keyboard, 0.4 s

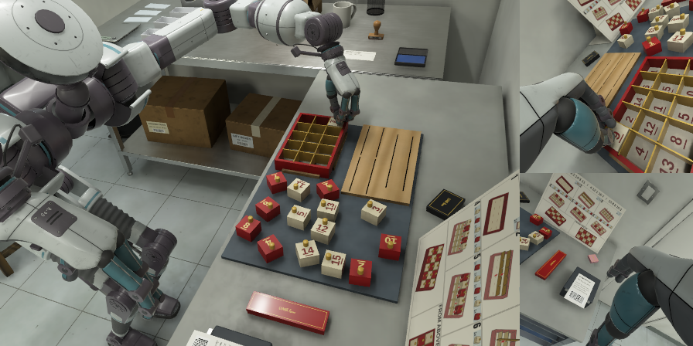R -259 481 345, -1 100 0, 93 1 -36, 119, tips 21 -14 152, 30 130 154, 6 130 155. L 172 697 1049, -4 100 -1, -54 -1 84, 0, tips 22 -47 153, 33 -67 155, 9 -67 154. Base. Camera 765, -6 65 76, 100 9 0

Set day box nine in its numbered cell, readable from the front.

L> f5 thumb -1 4 1 index 1 -4 0 middle 0 -3 0
